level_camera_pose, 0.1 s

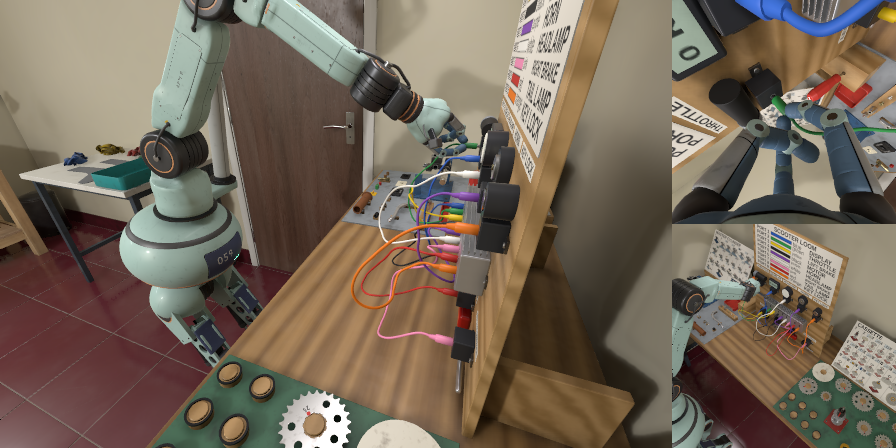R 283 176 689, 84 51 19, -47 49 73, 16, tips 0 28 102, 10 5 144, -8 4 144. Base. Camera 1305, -2 48 88, 100 4 0
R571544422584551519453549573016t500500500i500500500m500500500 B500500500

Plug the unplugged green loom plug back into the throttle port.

R571544422584551519453549573012t500500501i483491488m516492489
